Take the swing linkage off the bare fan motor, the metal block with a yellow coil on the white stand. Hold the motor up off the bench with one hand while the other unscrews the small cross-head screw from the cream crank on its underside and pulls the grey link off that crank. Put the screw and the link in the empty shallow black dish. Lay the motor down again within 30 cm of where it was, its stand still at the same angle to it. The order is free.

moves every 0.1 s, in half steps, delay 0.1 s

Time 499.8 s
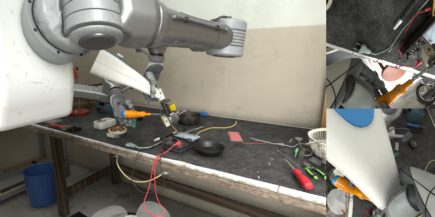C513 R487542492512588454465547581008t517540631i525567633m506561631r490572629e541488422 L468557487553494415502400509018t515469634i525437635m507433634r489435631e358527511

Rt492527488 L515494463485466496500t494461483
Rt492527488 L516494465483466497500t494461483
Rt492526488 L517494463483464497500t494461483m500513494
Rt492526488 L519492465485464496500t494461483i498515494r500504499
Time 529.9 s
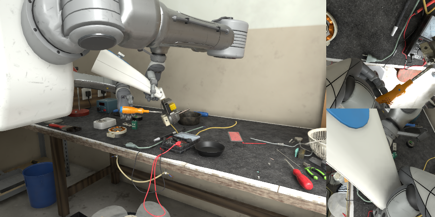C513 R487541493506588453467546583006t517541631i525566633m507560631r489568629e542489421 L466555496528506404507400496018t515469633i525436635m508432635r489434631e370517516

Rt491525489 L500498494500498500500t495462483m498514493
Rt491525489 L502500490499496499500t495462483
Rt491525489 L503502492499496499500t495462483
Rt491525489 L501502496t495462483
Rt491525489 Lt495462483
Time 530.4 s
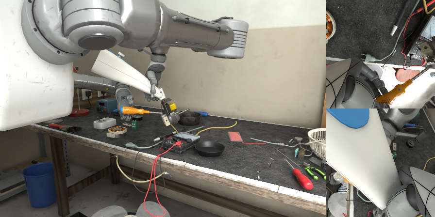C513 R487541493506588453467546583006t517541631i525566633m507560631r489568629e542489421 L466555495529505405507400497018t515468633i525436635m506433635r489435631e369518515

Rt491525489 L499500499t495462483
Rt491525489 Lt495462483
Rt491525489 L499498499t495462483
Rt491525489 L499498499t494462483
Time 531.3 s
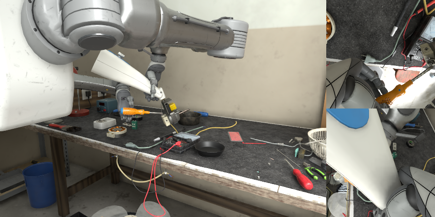C513 R488541493506588453467546583006t517541631i525566633m507560631r489568629e542489421 L466556495530505405506400497018t515469634i525436635m507433634r489434631e370518515

Rt491525489 Lt494462483
Rt491525489 Lt494462483
Rt491525489 Lt494462483
Rt491525489 L499494496t494462483
Rt491525489 L499492496t494462483
Rt491525489 L496490496t494462483
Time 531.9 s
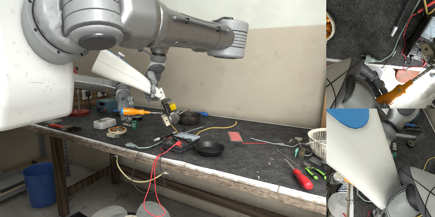C513 R488541493506588453467546583006t517541631i525566633m507560631r489568629e542489421 L466556495530505405506400497018t515469634i525436635m508433635r489434631e370518515

Rt491525489 L494490497t494462483
Rt491525489 Lt494462483i497516494
Rt491525489 Lt494462483
Rt491525489 L500496497t494462483r500504499
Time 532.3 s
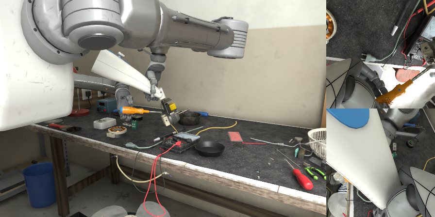C513 R487541493506588453467546583006t517541631i525566633m507560631r489568629e542489421 L466555495530505405506400497018t515468633i525436635m508432635r489434631e369518515

Rt491525489 Lt494463483i498517493
Rt491525489 Lt494463484
Rt491525489 L500500497500498500500t494463484r500505498
Rt491525489 L500502497501498499500t494463484m498515493
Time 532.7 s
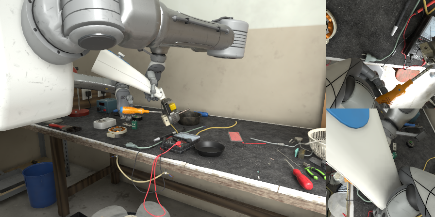C513 R487541493506588453467546583006t517541631i525566633m507560631r489568629e542489421 L466555495530505405507400497018t516468633i525436635m508432635r489434631e369517515

Rt491525489 L500502497500498497500t494463484
Rt491525489 L500500497t494463484
Rt491525489 L501500499t494463484r500504499
Rt491525489 L501500499t494463484
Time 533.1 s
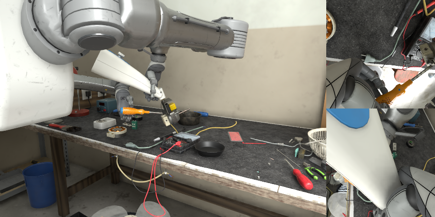C513 R487541493506588453467546583006t517541631i525566633m507560631r489568629e542489421 L466555496531504405505400497018t516468633i526436635m506433635r489434631e368518515

Rt491525489 Lt494463484
Rt491525489 L499498499t494463484r500505498
Rt491525489 L499498499t494463484
Rt491525489m500496499 L499500499t494463484
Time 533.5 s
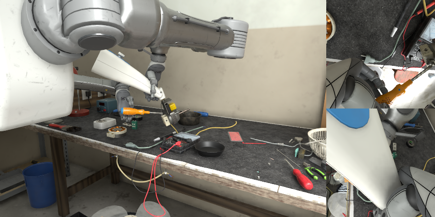C513 R487541493506588453467546583006t517541631i525566633m507560631r489568629e542489421 L466556496531504405505400497018t516468633i526436635m506433635r489434631e369518515

Rt491525489 L500500497t494463484r500504499
Rt491525489 L501500496t494463484
Rt491525489 Lt494463484
Rt491525489 Lt494463484r500505498
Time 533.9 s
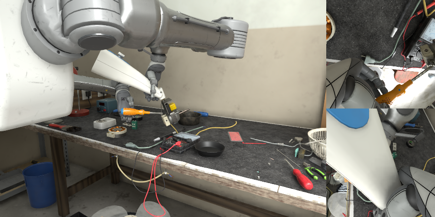C513 R488541493506588453467546583005t517541631i525566633m507560631r489568629e542489421 L466556496531504405505400497018t516468633i526436635m506432635r489434631e369519515

Rt491525489 Lt494463484
Rt491525489r500492498 Lt494463484
Rt491525489 L499498496t494463484
Rt491525489 L499498490500494500500t494463484
Rt491525489r500491497 L499500482496484499500t494463484
Rt491525489 L502500473490476498500t494463484
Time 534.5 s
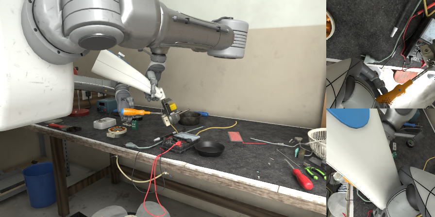C513 R488541493506588453467546583005t517541631i525566633m507560631r490568630e542489421 L467556495532504405505400497018t516468633i526436635m506433635r489434631e368519515

Rt491525489 L503500466486470497500t494463484
Rt492525489 L505498462486466497500t494463484r500504499e454528484
Rt492525489 L508498459486464497500t494462483i497515494
Rt492525489 L510496462486464497500t494462483
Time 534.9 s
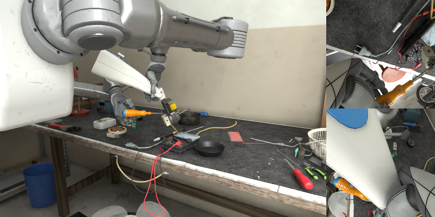C513 R488542492507588453467546582006t517541631i525566633m507560631r490568629e542489421 L468557490550496414503400506018t515469634i525437635m506433634r489435630e359524512

Rt492525489 L513496462485464496500t494462483
Rt492525489 L515494463485464496500t494462483
Rt492525489 L516494462485466496500t494462483
Rt492525489 L519494465485466496500t494462483
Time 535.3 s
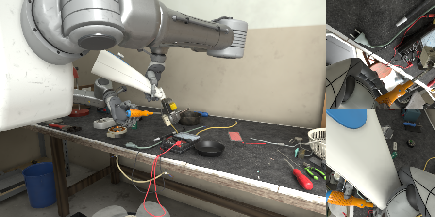C513 R488542493507588453467547582006t517541631i525566633m507560631r490568629e542488421 L472555483572486432496402517018t515469634i525437635m506433634r489435630e349530507

Rt492525489 L522492465485464496500t494462483
Rt492525489m499496498 L524490468485464496500t494462483
Rt492525489 L523490469485464496500t494462483
Rt492525489 L526490472485464496500t494462483
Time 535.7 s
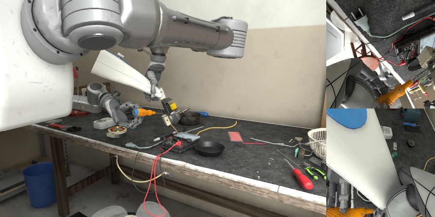C513 R488541493507588453467546582005t517541631i525566633m507560631r490567629e542488421 L477554477586477454488404525018t515469634i525437635m506433634r489435630e345535503

Rt492525489 L527490473485466496500t494462483
Rt492525489 L526488478486470497500t494462483
Rt492525489 L521490482489474497500t494462483e529466530
Rt492525489 L520490486490478498500t494462483e540438547
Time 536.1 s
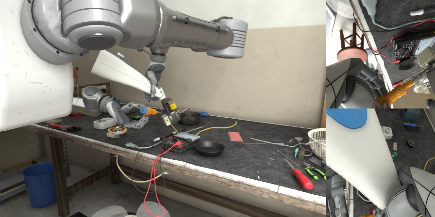C513 R488541493507588453467546582005t517541631i525566633m506560631r490567629e541488421 L482552474593472475480407530018t515469634i525437635m506433634r489435630e346535503

Rt492525489 L520486480490484496500t494462483
Rt492525489 L519486485492484497500t494462483e584384563
Rt492525489 L519490488492480500500t494462483e591390554
Rt492525489 L521490493492474500500t494462483e582432529
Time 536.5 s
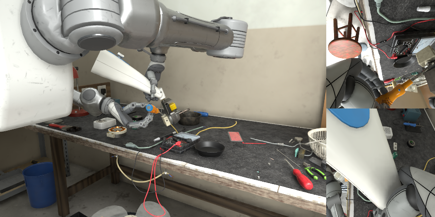C513 R487541493507588453467547582005t517541631i525566633m506560631r490567629e542489421 L486550472595468492473410533018t515469634i525436635m506433634r489435631e357518514

Rt492525489 L527488488489472497500t494462483
Rt492525489 L531484489486468497500t494462483
Rt492525489 L533484491486466497500t494462483
Rt492525489 L533486493486464497500t494462483
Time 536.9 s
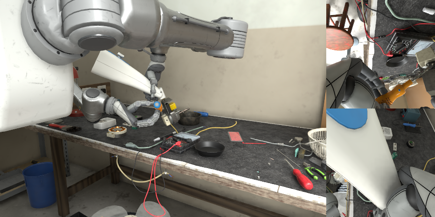C513 R487541493507588453467546582005t517541631i525566633m506559631r490567629e542489421 L491548472594468511466412534018t515469634i525437635m506433634r489435631e372509518

Rt492525489 L534484495486464494500t493462483
R497492497503502497500t492525489 L531486498487466496500t493462483
Rt492525489 L527488499489472497500t493462483
Rt492525489 L513492499493482498500t493462483
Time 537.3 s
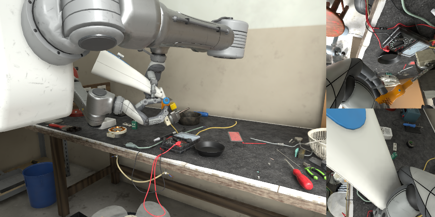C513 R488541493507588454467546582005t517541631i525566633m506560631r490567629e542489421 L498546472587468539455417532018t515469634i525437635m506433634r489435631e384515515

Rt491525489 L496496499499500499500t493462483
Rt491525489 L486500497504512499500t493462483
Rt491525489 Lt493462483
Rt491525489 Lt493462483
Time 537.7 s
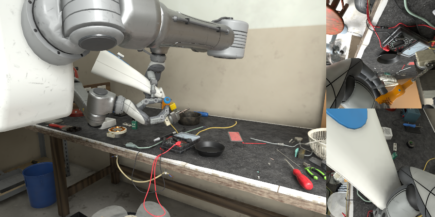C513 R487541493507588454467546582005t517541631i525566633m506560631r490567629e542489421 L498546472587468539455417532018t515469634i525436635m506433634r489435631e386516514

Rt491525489 L499498499t493462483
Rt491525489 Lt493462483
Rt491525489 L494500497501504501500t493462483
Rt491525489 L484500498504514501500t493462483e479480510
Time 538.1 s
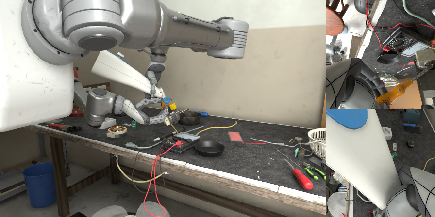C513 R488542493507588454467546583005t517541631i525566633m506560631r490567629e542489421 L498546472587468538455417532018t515469634i525436635m506433634r489435631e385516515

Rt491525489 L480498497506516500500t493462483e476474512
R499492499t491525489 L486494497t493462483e483484508
Rt491525489 L490490496503508500500t493462483
Rt491525489 L486490494506512500500t493462483i498517493
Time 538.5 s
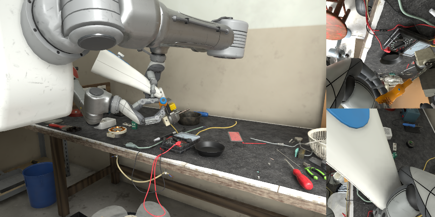C513 R487541493507588454467546583005t517541631i525566633m506560631r490567629e542489421 L495546472590468531458416534018t516468633i525436635m506433634r489435631e382512516

Rt491525489 L477496497508520500500t493463483
Rt491525489 L473502501511526503500t493463483
Rt491525489 L470506507513532504500t493462483i497516493
Rt491525489 L467508507514536503500t493463483
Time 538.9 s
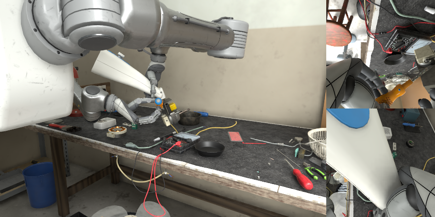C513 R488542493507588454467546583005t517541631i525566633m506560631r490567629e542489421 L491545471593468515464413534018t516468633i526436635m506433634r489434631e375509518

Rt491525489 L467508507514534503500t493463483
Rt491525489 L472508505513530502500t493463484
Rt491525489 L480506500510526502500t493463484
Rt491525489 L479512510513524504500t493463484e410636431
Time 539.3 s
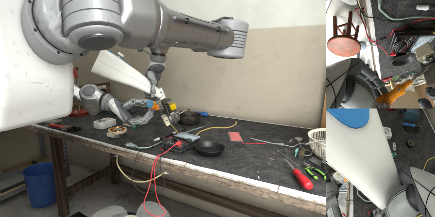C513 R488542493507588454467546583005t517541631i525566633m506560631r490567629e542489421 L486547472594469491473410534018t516468633i525436635m506433634r489434631e360510518

Rt491525489 L471512519514526506500t493463484e422630423
Rt491525489 L466508519514532503500t493463484e444592437
Rt491525489 L469506519514534503500t493463484e474548464
Rt491525489 L473504521516536502500t493463484e493518487
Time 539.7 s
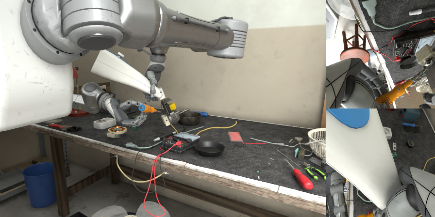C513 R487541493507588454467546583005t517541631i525566633m506560631r490567629e542489421 L479550475592474469483406530018t516468633i525436635m506433634r489434631e345532505

R501492499t491525489 L476504521513536502500t493463484e504502501
Rt491525489 L478504524513534502500t493463484e513490510
Rt491525489 L480502525514534503500t493463484e521482516
Rt491525489m500497499 L478502527517534503500t493463484
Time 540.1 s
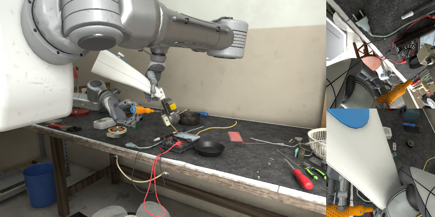C513 R488541493507588454467546583005t517541631i525566633m506560631r490567629e542489421 L474552479581480445492403524018t516468633i525436635m506433634r489434631e344533504

Rt491525489 L481502529514536503500t493463484
Rt491525489 L484502529514534503500t493463484r500505499
Rt491525489 L488500531514534503500t493463484
Rt491525489 L490500532515534504500t493463484
